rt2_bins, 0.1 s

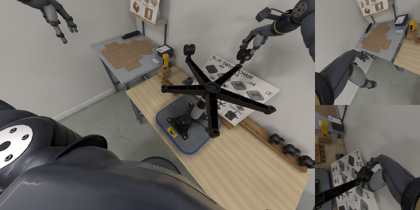R 724 -197 442, 2 -1 -100, 97 24 1, 46, tips 15 15 124, 23 76 125, 6 76 126, -10 42 56, -22 42 51. L 429 528 532, 0 0 -100, -91 -42 0, 78, tips 15 0 124, 24 -93 126, 6 -93 125, -10 -40 66, -21 -39 59. Base. Head 21 57. Camera 116 25 728, 51 20 -84, 36 -93 0

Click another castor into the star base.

0 128 128 128 128 128 128 172 128 128 128 128 128 128 128 128 128 128 128 128 128 128 128 128 128 128 128 128 128 48 128 128 128 128 128 128 128 128 128 128 128 128 128 128 128 128 128 128 128 128
